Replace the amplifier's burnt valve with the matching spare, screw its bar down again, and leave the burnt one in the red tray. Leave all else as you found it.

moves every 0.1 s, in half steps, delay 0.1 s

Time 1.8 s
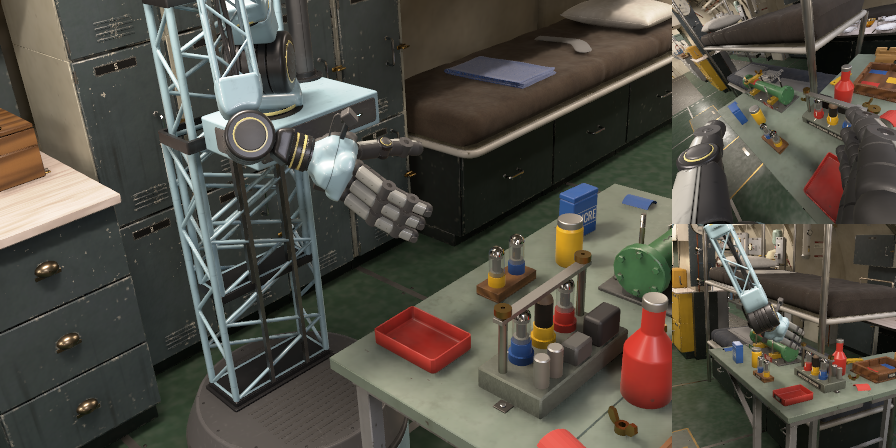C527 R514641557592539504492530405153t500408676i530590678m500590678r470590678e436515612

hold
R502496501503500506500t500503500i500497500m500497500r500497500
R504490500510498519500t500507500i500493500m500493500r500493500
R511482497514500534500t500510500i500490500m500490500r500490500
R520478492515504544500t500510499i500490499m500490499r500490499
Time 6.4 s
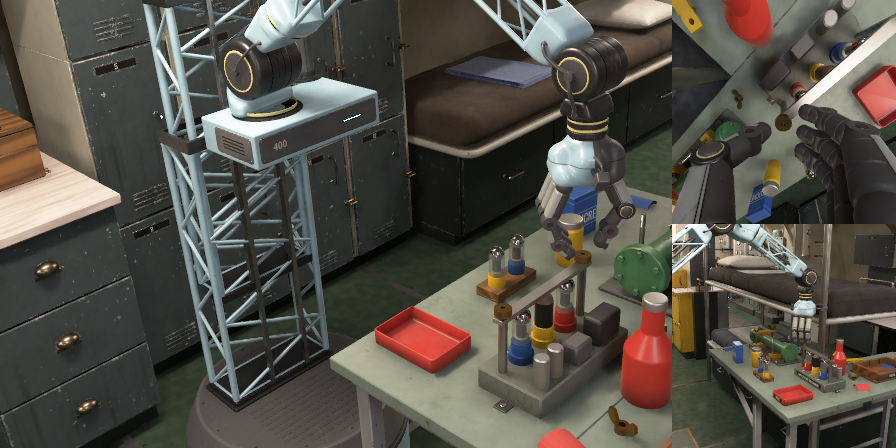C527 R580663539500600500400500508034t500471676i530527678m500527678r470527678e514538616

R498528499
R498524499
R500520500
R500516500
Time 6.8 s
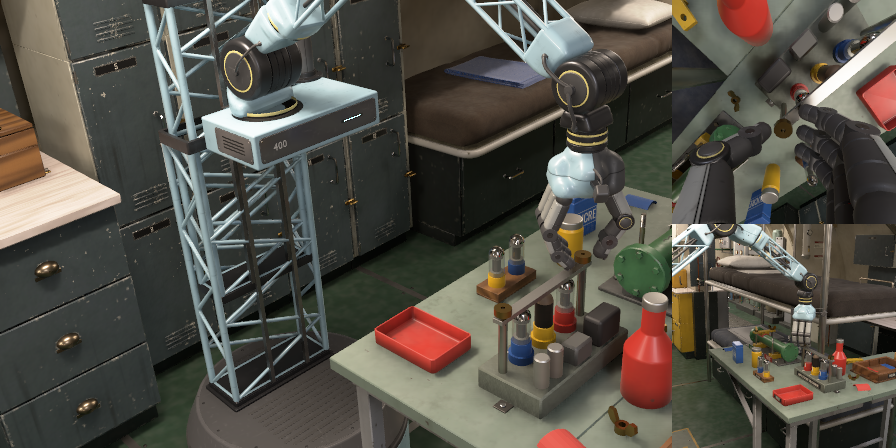C527 R580669539500600500400500507034t500471676i530527678m500527678r470527678e514541614

R500510500
hold
R500508500
hold
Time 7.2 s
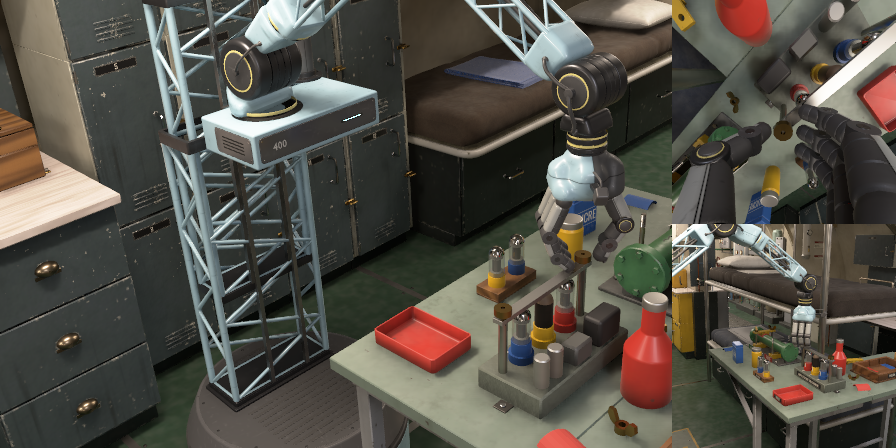C527 R580669539500600499400500508034t500471676i530527677m500527678r470527678e515541614

Rt500501500m500499500r500499500
R500502500502498501500t500505500i500497501m500495500r500495500
R501498498502496501500
R501496498501494498500t500505500i500497501m500495500r500495500
R499498497501490498500t500499500i500496500
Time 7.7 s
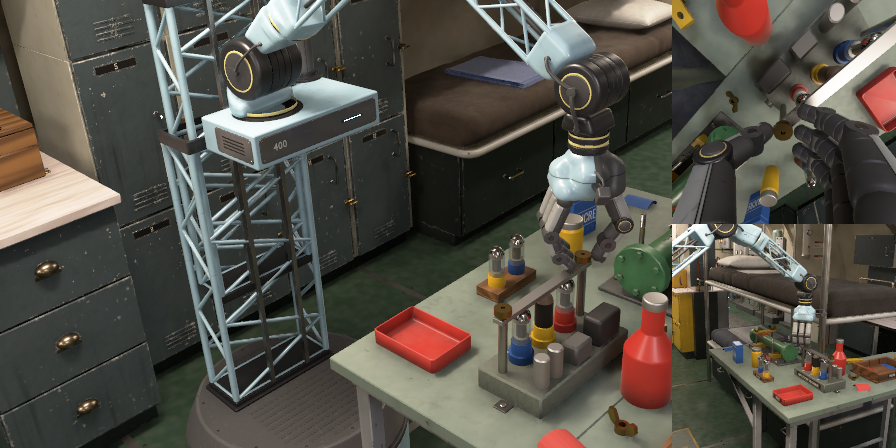C527 R580669539499600500400499506025t500474676i530525678m500523678r470523678e515541614

R498498499501468498500t500503499i500499500
R498498499500442500500t500513495i500496498m500495498r500495498
R500498500500424500500t500521492i500492497m500490497r500491497
R499498497500416500500t500520492i500492497m500489496r500492497
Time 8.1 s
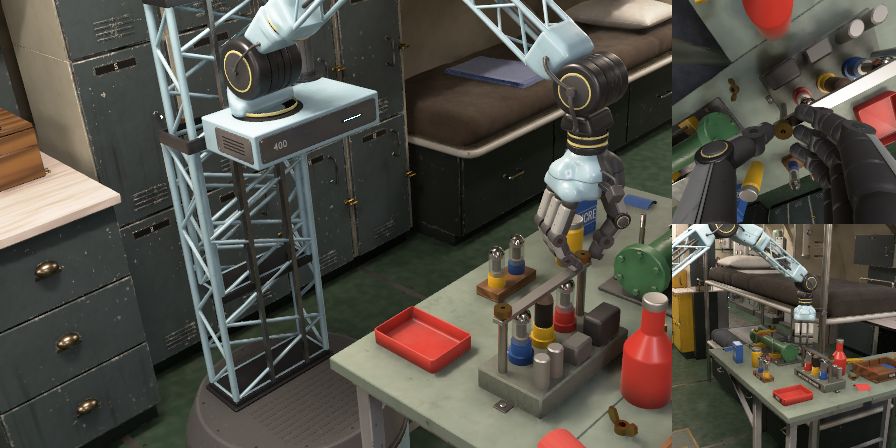C527 R581669539500600500404500471020t500478675i530520676m500522678r470517676e512541612

R496500498500414500500t500517493m500489496r500494498e468500470
R495498497498418499500t500514495i500498500m500488497r500498500
R496498495500444500500t500511496i500500501m500489497r500500501
R496500495500476500500t500510497i500502501m500490497r500502501
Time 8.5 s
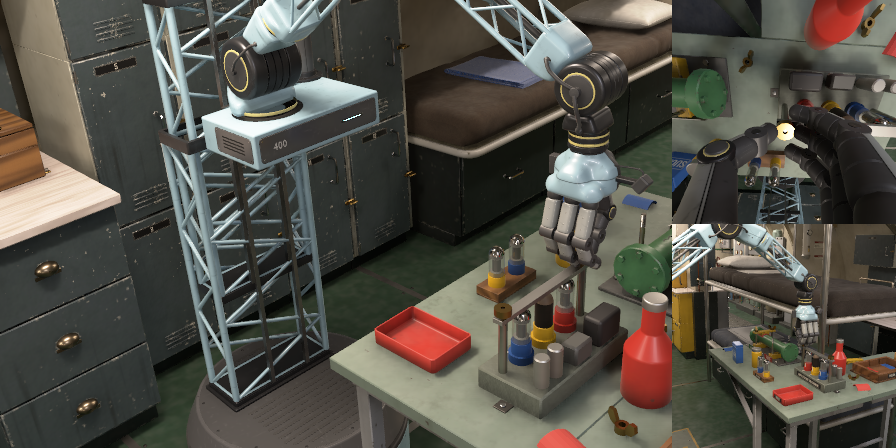C527 R581669539500600500432500426020t500479675i530515675m500522678r470512675e507541607

Rt500508498i500503501m500493498r500503501
Rt500506498i500503501m500494498r500504501
R497500496500496500500t500504499i500504501m500495499r500504501
R497500496500466500500t500504499i500503501
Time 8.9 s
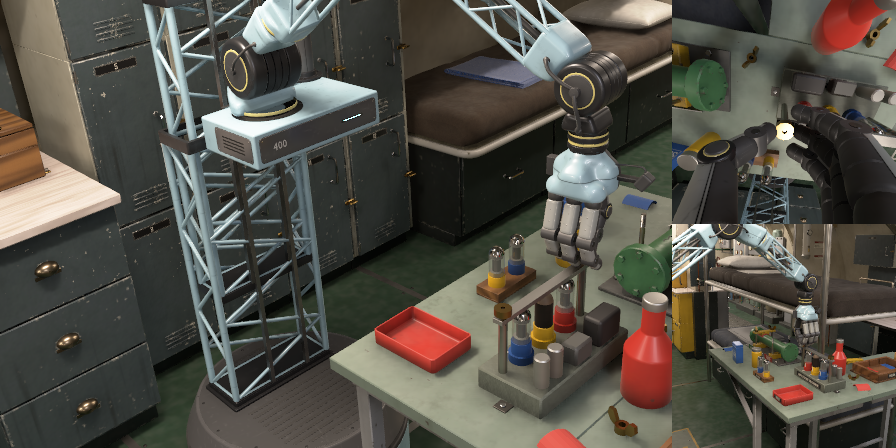C527 R581669539500600500435500424021t500478675i530518676m500522678r470516676e507541607

R497498496500428500500t500504499r500502501
R499498497500406500500
R499500497500402500500
R499500497500402500500m500497499
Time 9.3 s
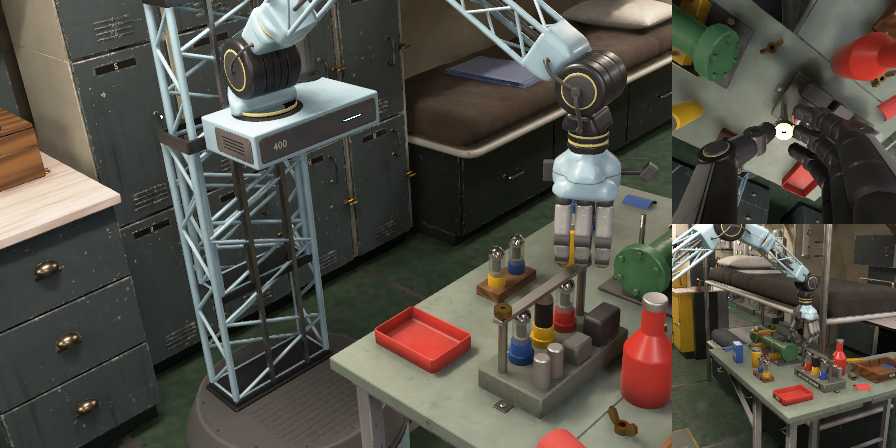C527 R581669539500600500486500401021t500477676i530520677m500521678r470518677e502542602

R499500497500402500500i500501500e468512467
R499500497500400500500t500504499r500501500
R499500497500400500500
R499500497500400500500
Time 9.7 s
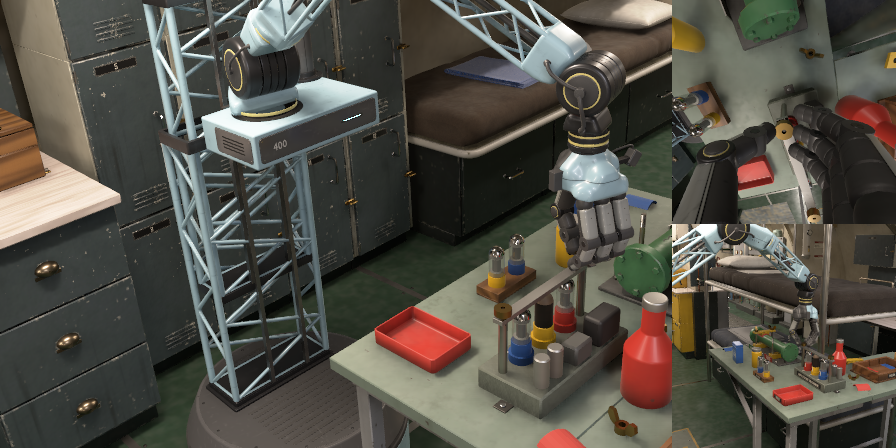C527 R581669539500600500554500416022t500477676i530521677m500522678r470519677e496544596

R498500499500402500500
R498500499500402500500e470516471
R498500499500402500500t500505498i500499500m500496499r500499500
R499500497500402500500
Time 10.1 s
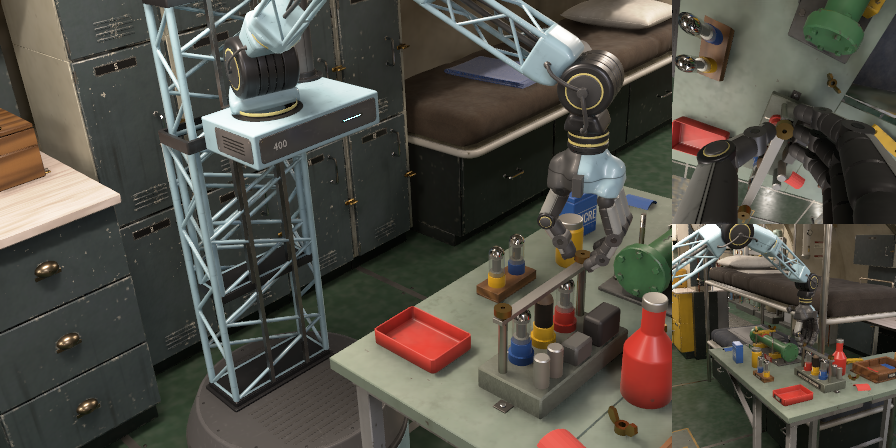C527 R581668539500600500592500462022t500477676i530521677m500522678r470519677e492546592

R498502499500402500500
R500502500500406500500
R500500500500436500500e482516479
hold
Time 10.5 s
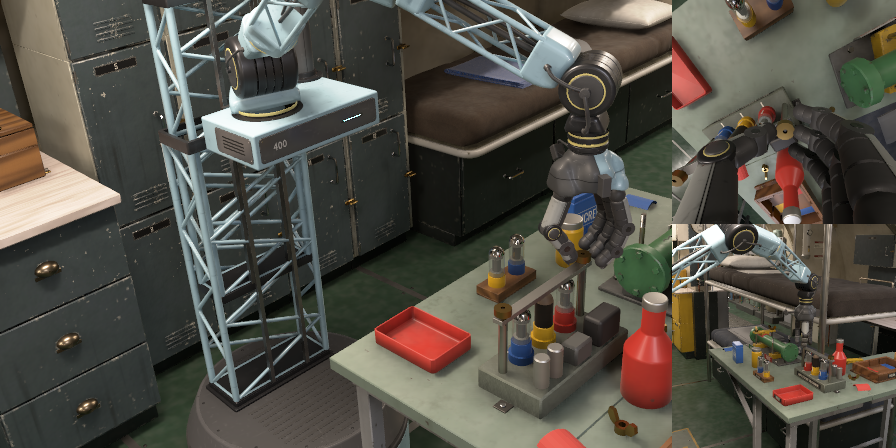C527 R581668539500600500596500527021t500478675i530520677m500523678r470518677e487550587

R500502500500496500500
Rt500503499i500501500
hold
R500500500
R500500500500482500500
R501502503500446500500
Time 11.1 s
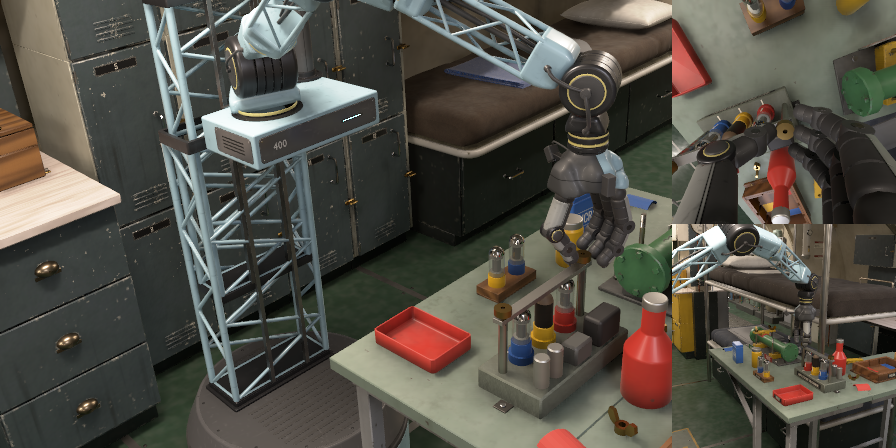C527 R581668539500600500595500533021t500478675i530521677m500523678r470518677e486551585

R503502504500418500500t500504499i500499500m500494498
R503502504500406500500
R503502504500404500500e479528475
R501502503500404500500m500495499
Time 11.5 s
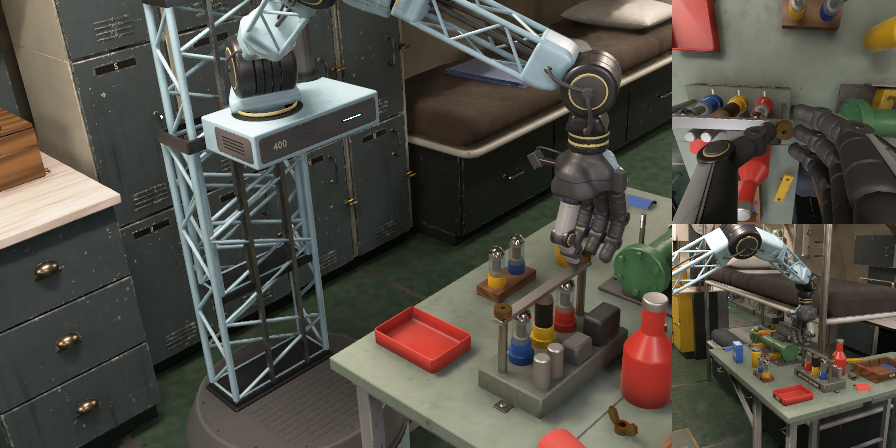C527 R581669539500600500562500578021t500478676i530520677m500522678r470518677e482555581

R502502501500404500500
R501502503500404500500
R501502503500406500500e481528476
R499502502500406500500t500504499
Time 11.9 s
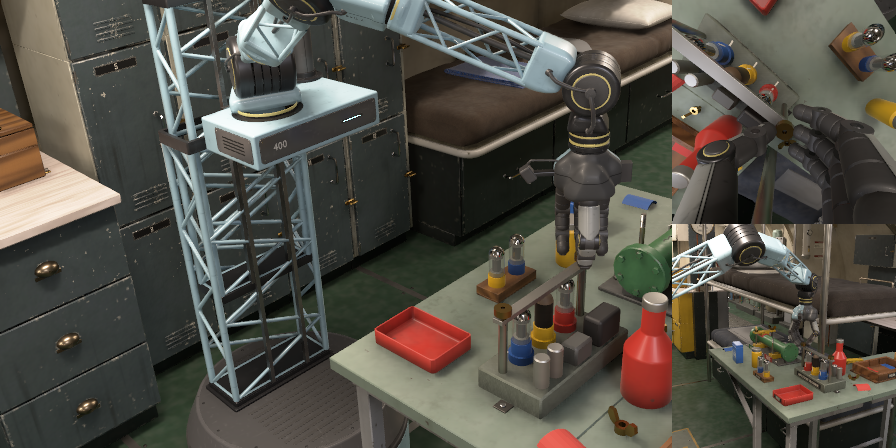C527 R581668539500600500499500600021t500478676i530520677m500522678r470518677e478560577

R499504502500408500500i500501501m500496499
R499504502500408500500
R499502502500408500500t500503499r500501500e485530481
R499502502500408500500m500497499
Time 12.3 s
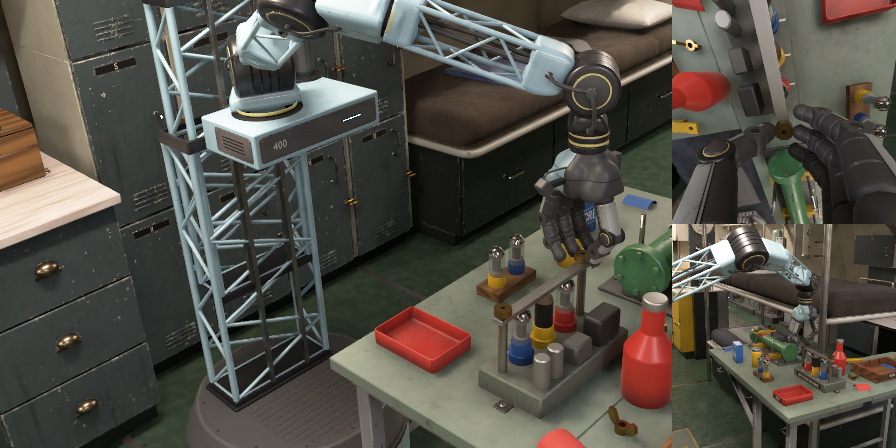C527 R581668539500600500438500579021t500477676i530521678m500522678r470518677e475566573

R499504502500422500500
R500502500500454500500
Rt500504499m500496499
Rr500499500
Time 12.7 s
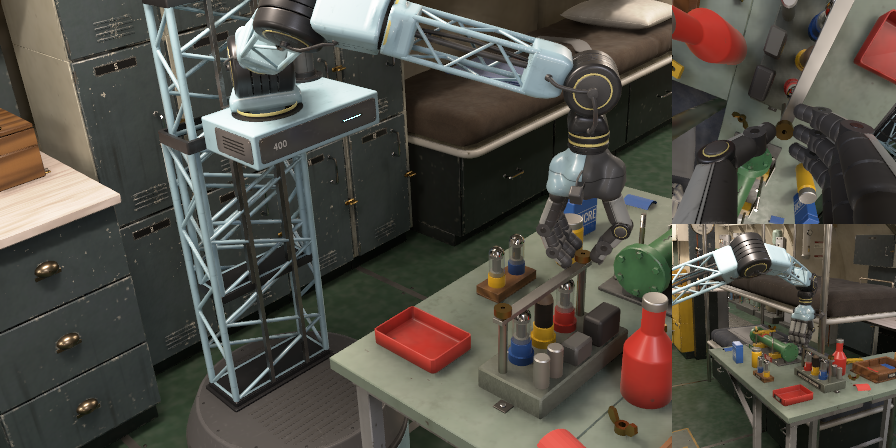C527 R581668539500600500410500544022t500477676i530521678m500522678r470519677e474568571

hold
Rt500503499m500497499
R499502502499506502500t500501500m500499500r500501500
R499500502500520500500t500499500i500501500m500501500
R499500502502550501500r500502500
